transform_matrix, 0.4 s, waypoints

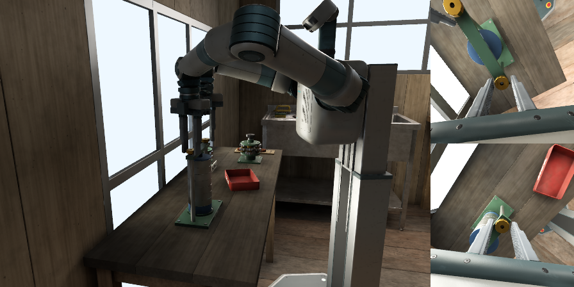R 507 36 1069, 0 0 -100, -97 -25 0, 41. L 553 201 1066, 0 0 -100, -79 62 0, 41. Base. Camera 500 1207 1323, -2 -97 -23, -100 3 -1
right matrix: 0.246 -0.969 -0.002 0.507 -0.969 -0.246 -0.003 0.036 0.003 0.003 -1.000 1.069; gripper: 0.041
left matrix: -0.616 -0.788 0.001 0.553 -0.788 0.616 0.001 0.201 -0.002 0.000 -1.000 1.066; gripper: 0.041
base: 0.000 0.000 0.000

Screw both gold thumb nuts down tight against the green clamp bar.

right matrix: -0.127 -0.992 -0.005 0.508 -0.992 0.127 -0.003 0.037 0.004 0.004 -1.000 1.069; gripper: 0.001
left matrix: -0.862 -0.508 0.000 0.553 -0.508 0.862 0.000 0.200 0.000 0.000 -1.000 1.066; gripper: 0.001
